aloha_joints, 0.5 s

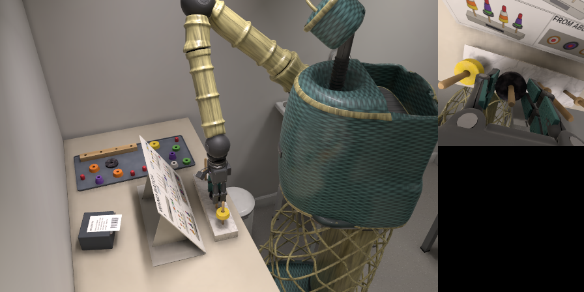R joints 131 5 40 138 -87 -32 97, 422 6 995, 0 0 -100, 26 -97 0, 55. Torso joints 766. Base. Camera 453 1080 2058, -3 -79 -61, -100 3 1
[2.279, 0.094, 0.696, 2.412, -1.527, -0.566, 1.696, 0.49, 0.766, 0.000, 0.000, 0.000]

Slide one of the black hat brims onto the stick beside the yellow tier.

[2.258, 0.073, 0.675, 2.406, -1.584, -0.548, 1.745, 0.38, 0.767, 0.000, 0.000, 0.000]
